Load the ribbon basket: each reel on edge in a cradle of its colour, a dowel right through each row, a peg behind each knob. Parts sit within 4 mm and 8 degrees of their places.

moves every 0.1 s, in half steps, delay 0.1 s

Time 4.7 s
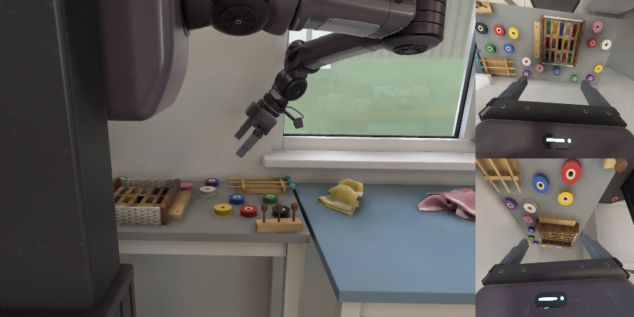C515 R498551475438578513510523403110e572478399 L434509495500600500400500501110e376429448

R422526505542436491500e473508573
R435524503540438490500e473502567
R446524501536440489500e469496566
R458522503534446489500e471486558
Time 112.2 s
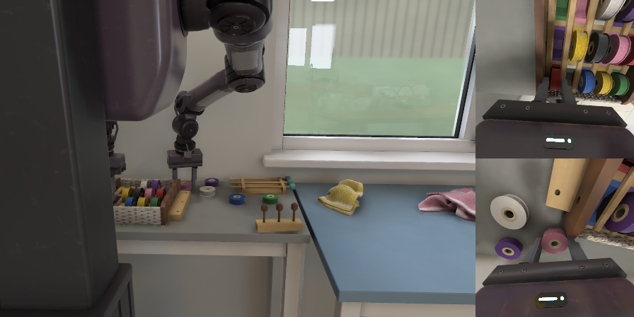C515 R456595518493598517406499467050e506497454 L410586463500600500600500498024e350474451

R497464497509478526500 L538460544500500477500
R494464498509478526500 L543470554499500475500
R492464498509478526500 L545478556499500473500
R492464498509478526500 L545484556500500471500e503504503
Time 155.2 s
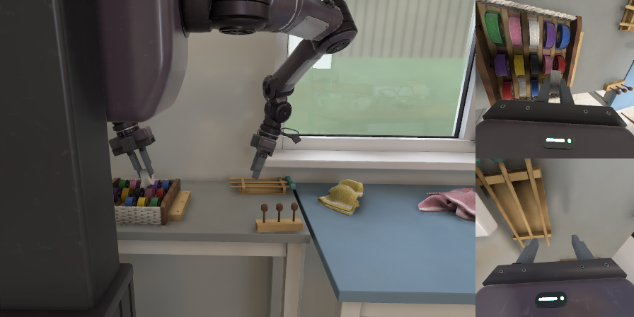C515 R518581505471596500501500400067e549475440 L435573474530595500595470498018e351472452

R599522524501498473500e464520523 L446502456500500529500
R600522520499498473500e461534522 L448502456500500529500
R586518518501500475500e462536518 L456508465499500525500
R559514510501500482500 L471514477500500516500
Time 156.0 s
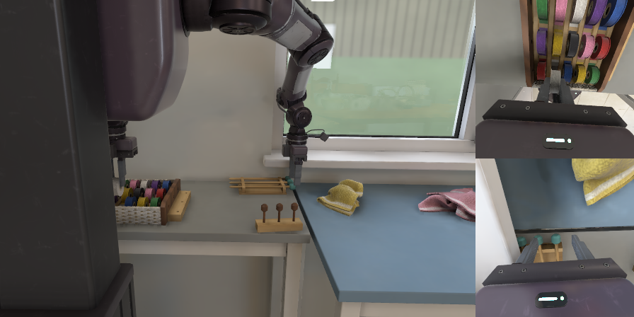C515 R550589512500600500503500400067e539481446 L419576462500600500600500498018e355468454

hold
hold
hold
hold
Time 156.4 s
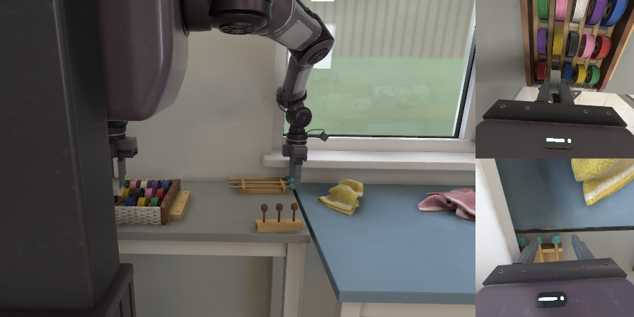C515 R550589512500600500503500400067e539481446 L419576462500600500600500498018e356468454

R495496495 L498500499
hold
hold
hold
R497498495500500500462 L499522498
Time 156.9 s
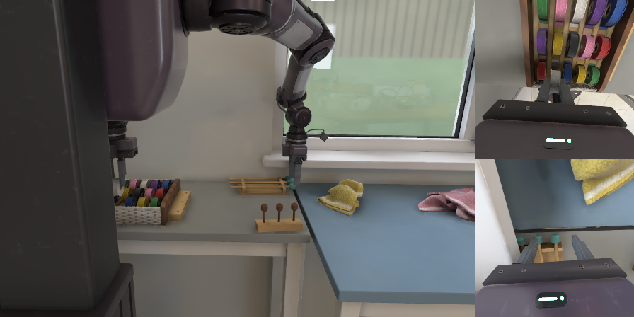C515 R549588512500600500503500400067e540481446 L419576463500600500600500498018e356469454

L499546498
L497554497
L497550497
L499536498
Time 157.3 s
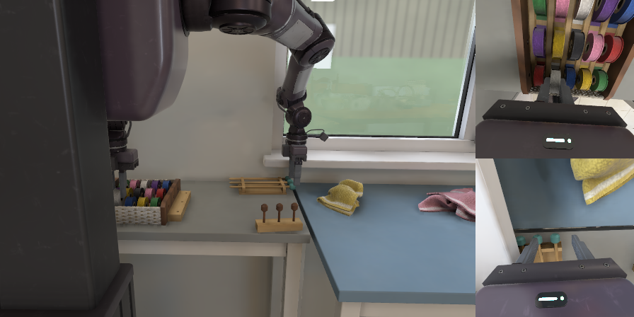C515 R549589512500600500503500400066e540481446 L419585462500600500600500498018e357474454

L499518498
L499508498
hold
hold
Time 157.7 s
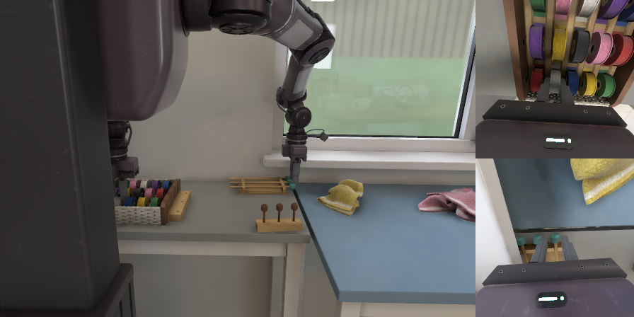C515 R549589512500600500503500400029e540481446 L419589462500600500600500498018e359477455

L499498498500500500510
L499498498500500500507
hold
hold
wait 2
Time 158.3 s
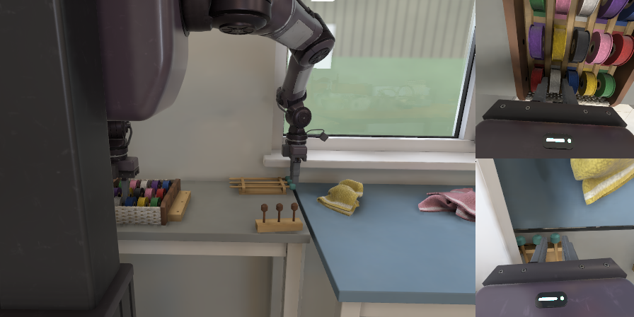C515 R549589512500600500503500400029e540481446 L419589462500600500600500498027e359477455

L498494499
L496472499
L491448502e486462498
L465440513
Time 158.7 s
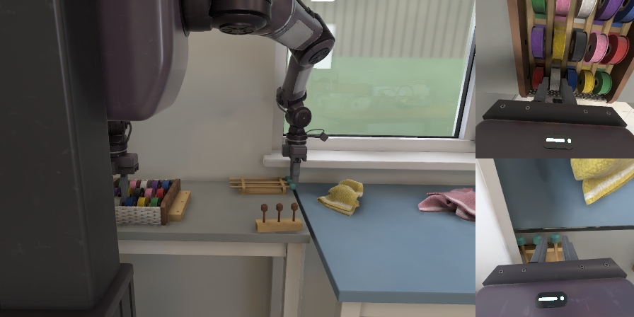C515 R549589512500600500503500400029e540481446 L419585463500600500600500498025e358475455

L439446524
L424456533
L417466535
R499498498 L417470537
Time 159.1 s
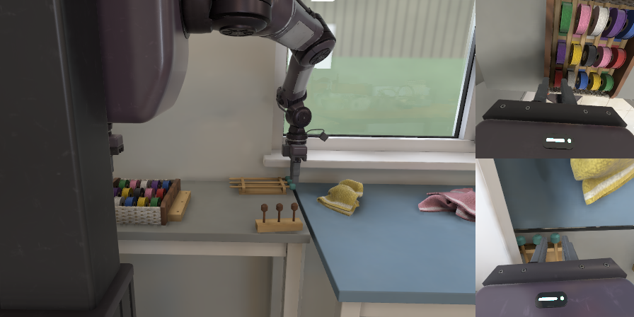C515 R549588512500600500503500400029e540481446 L405574469500600500600500498025e347466449

L417472535
L417472535e464478467
L422472534
L439478526
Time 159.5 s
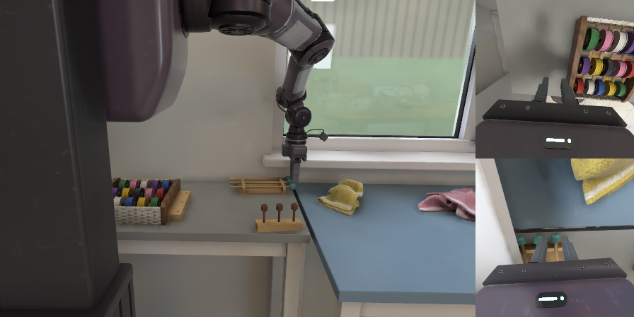C515 R549588512500600500503500400029e540481446 L387568478500600500600500498025e336462441

L460486516
L481492507
hold
hold
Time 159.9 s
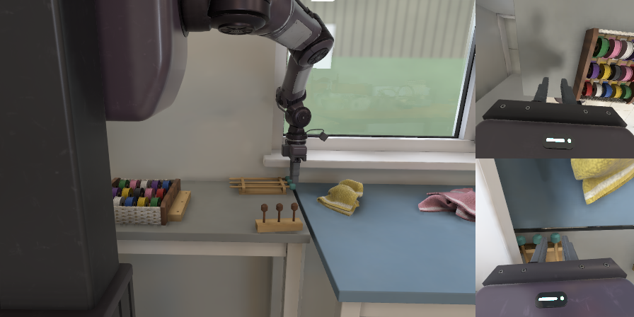C515 R549588512500600500503500400029e540481446 L380565481500600500600500498025e332460437

hold
hold
R495508495 L499500498
R495520495
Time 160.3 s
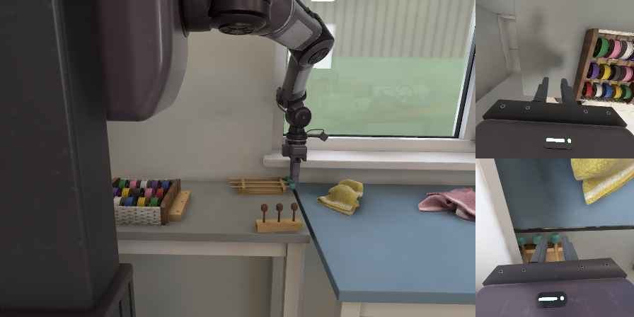C515 R549589512500600500503500400029e540481446 L380565481500600500600500498025e332460437

R497524495
R497522495
R497514497
R499508496
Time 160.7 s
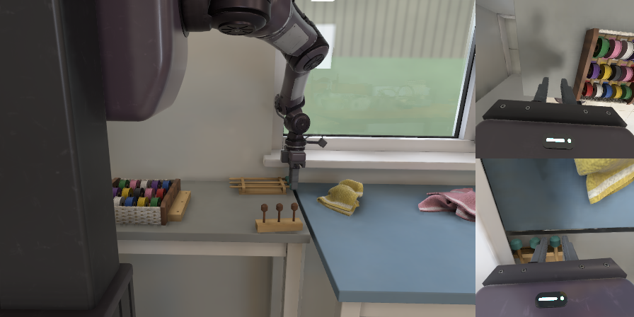C515 R548594512500600500503500400029e537485447 L380566481500600500600500498025e332460437

hold
hold
hold
R499498496500502500470
hold
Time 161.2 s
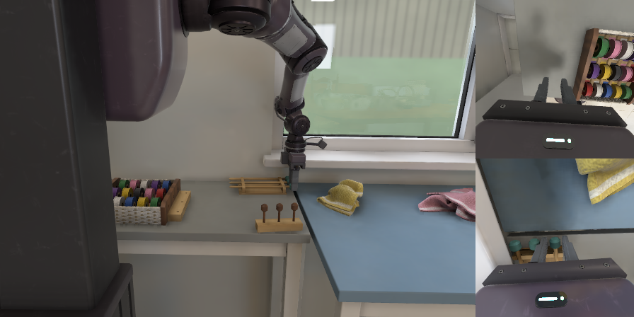C515 R549595512500600500503500400029e537486447 L380566481500600500600500498025e332460437

hold
hold
hold
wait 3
R497478495
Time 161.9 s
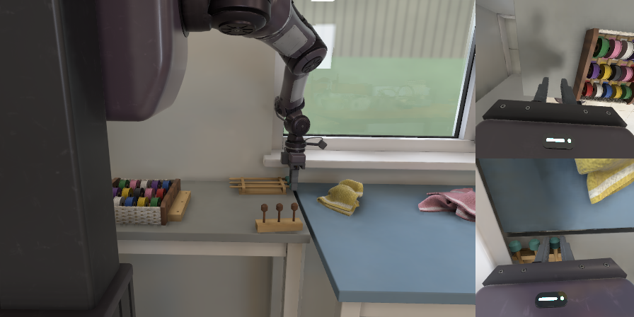C515 R549595512500600500502500400020e536486447 L380566481500600500600500498025e332460437

R493460488
R478462461500502500500
R459476430e567476454
R450484418500502500500
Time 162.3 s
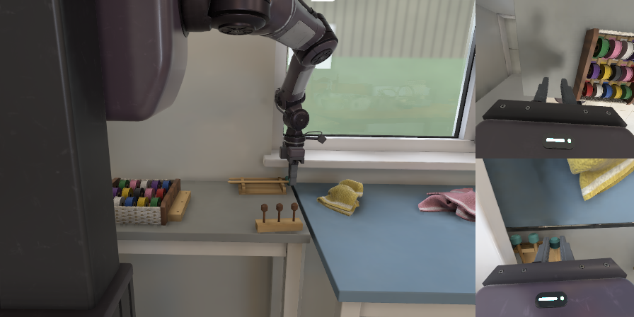C515 R546589508500600500502500400020e544480443 L380566481500600500600500498025e332460437

R447492416500502500500
R445498416499502502500
R444500418499502502500
R447500416
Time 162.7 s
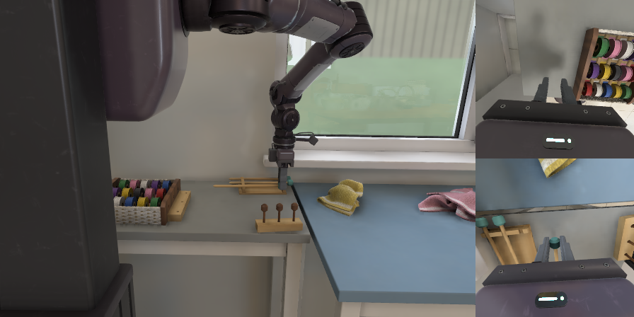C515 R535587490500600501500501400020e557477431 L380566481500600500600500498025e332460437

R447500416500502500500
R447502415500504500500
R448504417e508500488
R454512427498502501500
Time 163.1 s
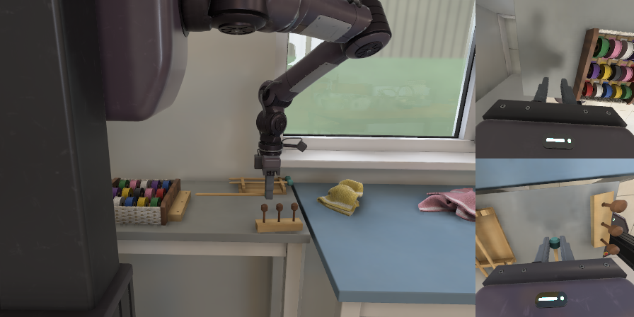C515 R523588472500600501498501400020e562478424 L380566481500600500600500498025e333460437

R460518441
R466516466
R470508489
R478502498
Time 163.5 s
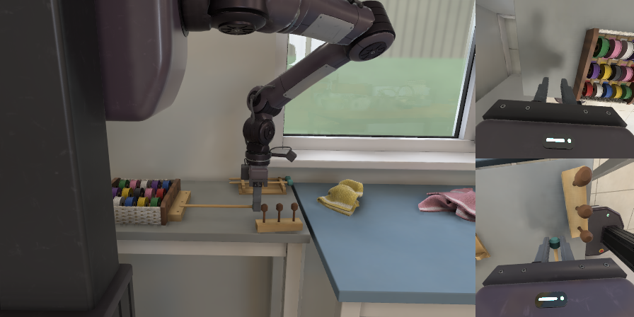C515 R514591460500600500497500400020e562479423 L380566481500600500600500498025e333460437

R486500498
hold
hold
R501498498
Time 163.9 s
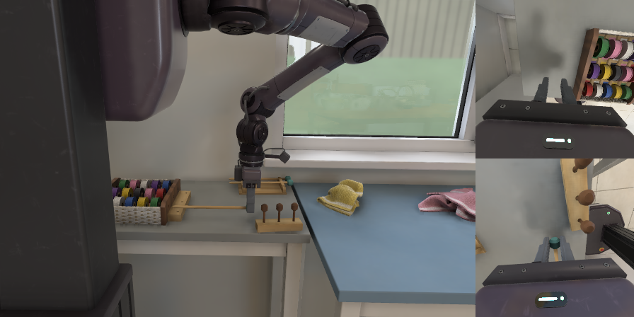C515 R510592460500600500497500400020e561480425 L380566481500600500600500498025e333460437

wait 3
R500498500
R502500501
hold
hold
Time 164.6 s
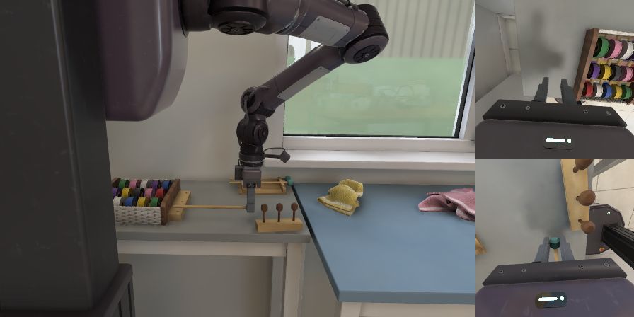C515 R510592460500600500497500400020e561480425 L380566481500600500600500498025e333460437

hold
R494498498
R488498499
R486498498
R484498498
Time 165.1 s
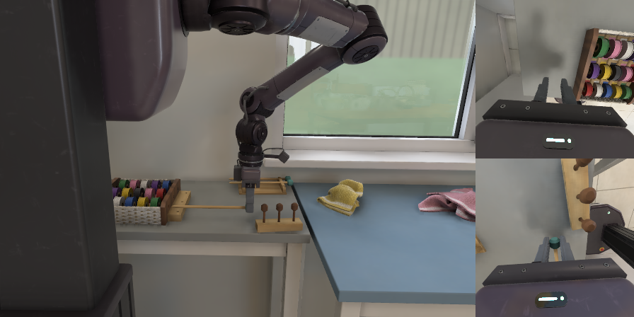C515 R509592460500600500497500400020e560480426 L380566481500600500600500498025e333460437

R482498497
R482498497
R480500498
R480500498
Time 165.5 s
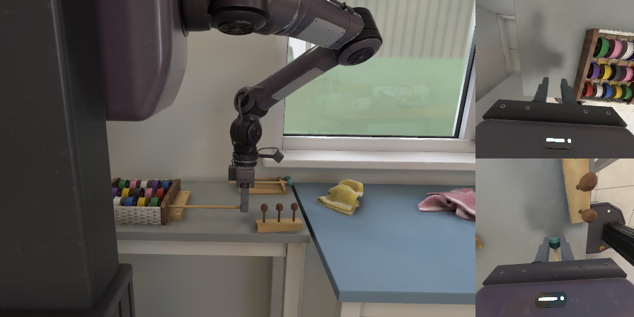C515 R506592460500600500497500400020e559481428 L380566481500600500600500498025e333460437

R488498499
hold
hold
hold
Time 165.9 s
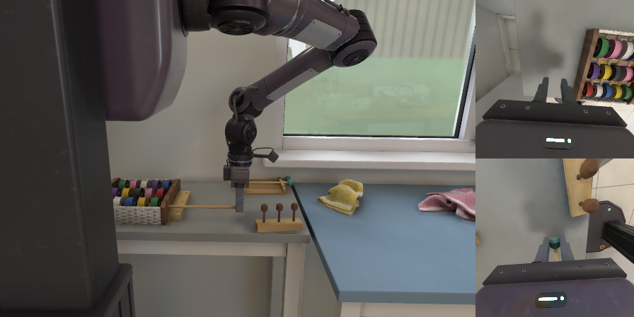C515 R503592461500600500497500400020e557482430 L380566481500600500600500498025e333460437

R482500499
R463500498
R446498499
R432498500e454508545
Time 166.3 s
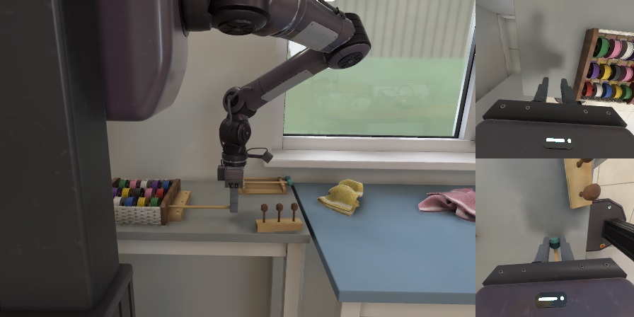C515 R497592461500600500497500400020e555483432 L380566481500600500600500498025e333460437

R423498499
R421498499
R424500497
R430498499
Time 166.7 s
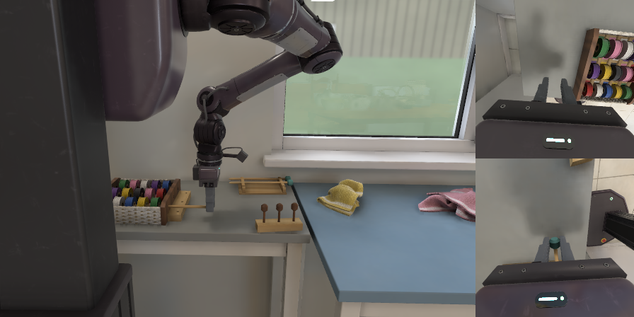C515 R480592461500600500497500400020e544486442 L380566481500600500600500498025e333460437

R436498499
R444498499
R453500497
R461498497
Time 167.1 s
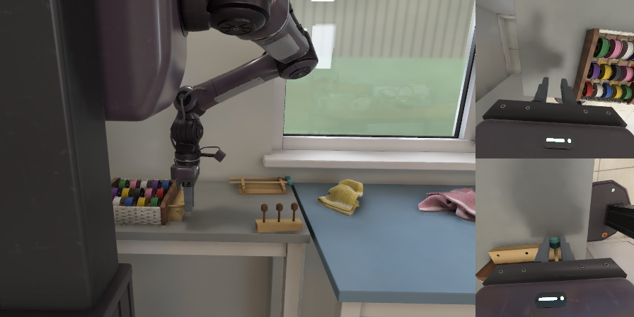C515 R467592461500600500497500400020e533489448 L380566481500600500600500498025e333460437

R469498498
R478500498e474498511
R484500500e481496509
R486498498
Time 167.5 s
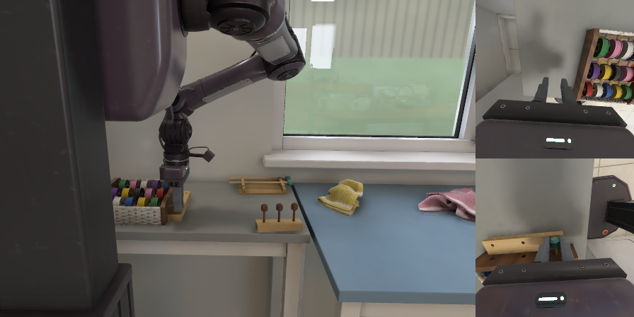C515 R460592461500600500497500400020e526490451 L380566481500600500600500498025e332460437

R490498497
R492498498
R490498499
R490498499
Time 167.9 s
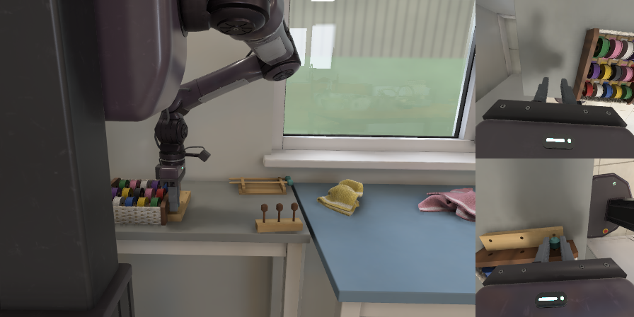C515 R457592461500600500497500400020e524490452 L380566481500600500600500498025e332460437

R494500498
hold
hold
hold
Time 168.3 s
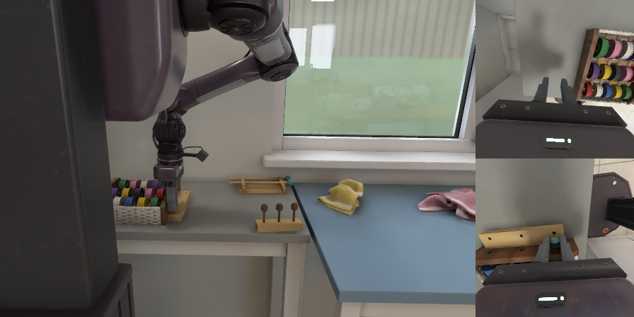C515 R456592462500600500497500400020e522491452 L380566481500600500600500498025e333460437

R499498498500500500510
hold
hold
hold
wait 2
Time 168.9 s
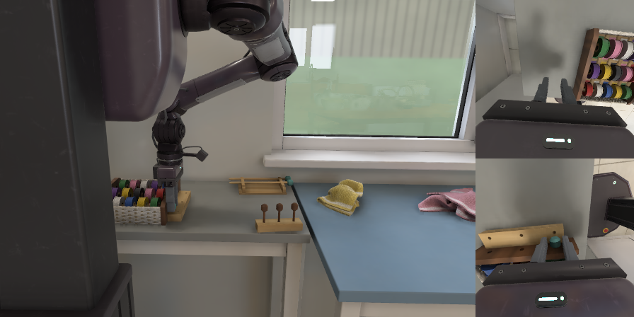C515 R456592462500600500497500400030e522491452 L380566481500600500600500498025e332460437

R504496499
R515478504502500501500
R534460514504500499500
R558464531506500500500
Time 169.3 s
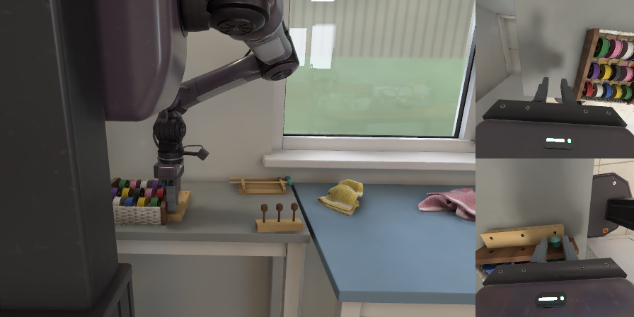C515 R457590462500600500497500400030e524490452 L380566481500600500600500498025e332460437

R578480547508500500500
R587492553508498500500
R587496553508498500500
R584498555510498501500e549478472
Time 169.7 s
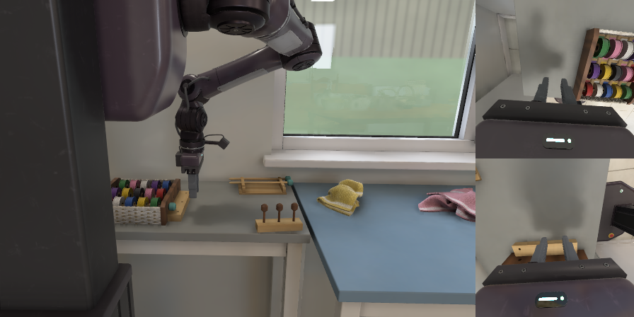C515 R473585471500600506498506400030e537484447 L380566481500600500600500498025e332460437

R584498555511498499500
R583496552511498499500
R585498553510500501500
R585498553510500501500
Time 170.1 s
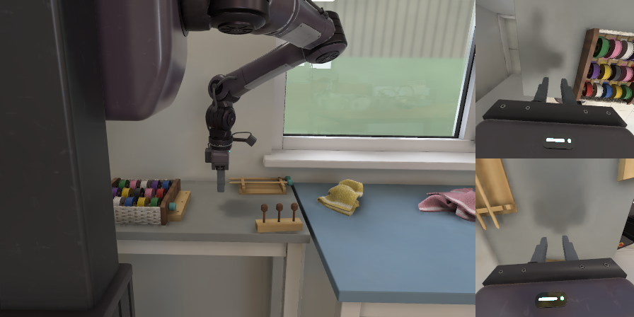C515 R492584484500599513500513401030e547480440 L380566481500600500600500498025e332460437

R585498553510498501500
R582498554510498501500
R582496554511498499500e514488487
R582496554511498499500
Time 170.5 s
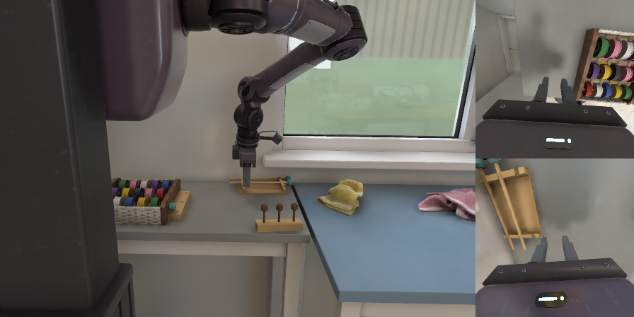C515 R511584496500598520500520402030e555478434 L380566481500600500600500498025e332460437

R582496554510500501500
R583498552510500501500
R583498552510498501500
R583500552508498500500
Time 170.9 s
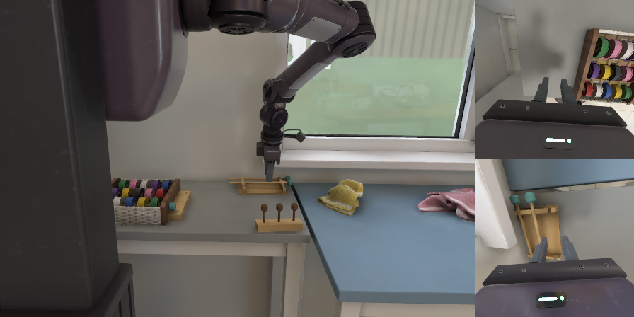C515 R530584508499596528501528404030e557477431 L380566481500600500600500498025e332460437

R578504549509498498500
R558512537509500498500
R537520523
R516518511502500501500
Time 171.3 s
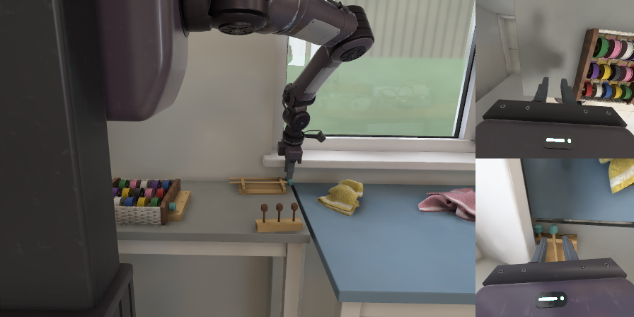C515 R546586519499594533502533406030e556480432 L380566481500600500600500498025e332460437

R504512501
hold
hold
hold
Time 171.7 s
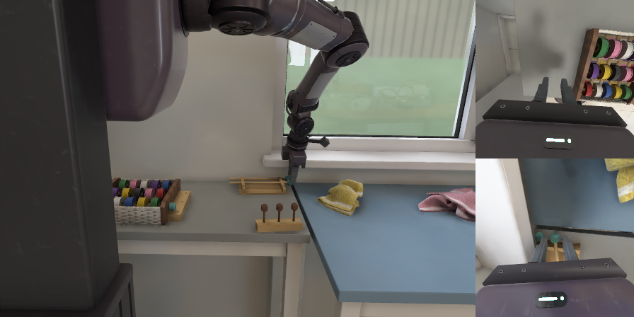C515 R549589520499594534502534406030e555482433 L380566481500600500600500498025e332460437

R499498498
hold
hold
hold
R497498497
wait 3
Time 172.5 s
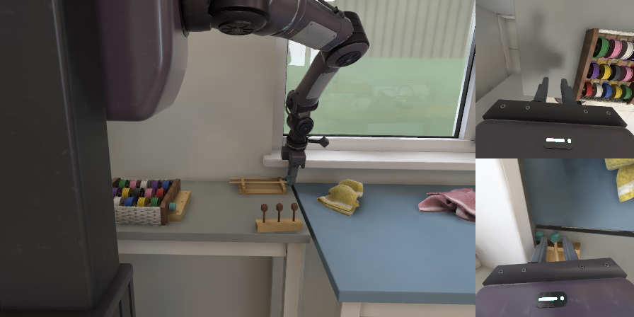C515 R548589520499594534502534406030e555482433 L380566481500600500600500498025e332460437

R498508501
R499518504
R498522506
R498520506
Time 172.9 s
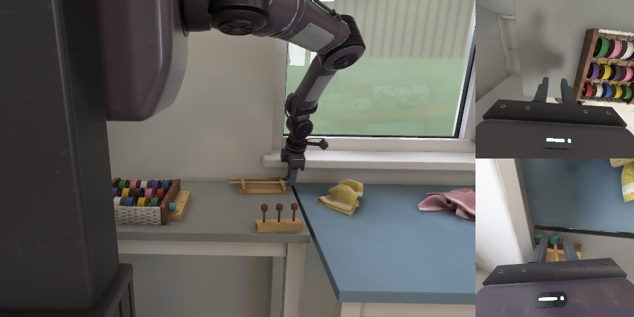C515 R548592521499594534502534406030e553483434 L380566481500600500600500498025e332460437

R497514503
R500506500
hold
R499498498
